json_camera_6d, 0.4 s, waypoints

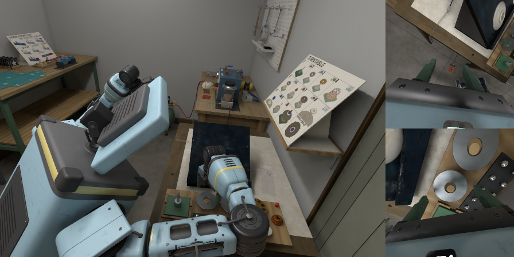R 65 279 887, -8 86 51, 58 45 -67, 110. L -215 -87 1044, 34 75 56, 25 51 -83, 65. Base. Camera 756, 8 -86 -51
{"right": {"position": [0.065, 0.279, 0.887], "rotation": [0.808, -0.240, 0.538, 0.583, 0.455, -0.674], "gripper": 0.110}, "left": {"position": [-0.215, -0.087, 1.044], "rotation": [0.908, -0.419, 0.012, 0.245, 0.508, -0.826], "gripper": 0.065}, "base": [0.000, 0.000, 0.000]}

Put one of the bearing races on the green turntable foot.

{"right": {"position": [0.064, 0.280, 0.889], "rotation": [0.809, -0.242, 0.536, 0.583, 0.456, -0.672], "gripper": 0.110}, "left": {"position": [-0.215, -0.087, 1.044], "rotation": [0.908, -0.419, 0.012, 0.245, 0.507, -0.826], "gripper": 0.065}, "base": [0.000, 0.000, 0.000]}
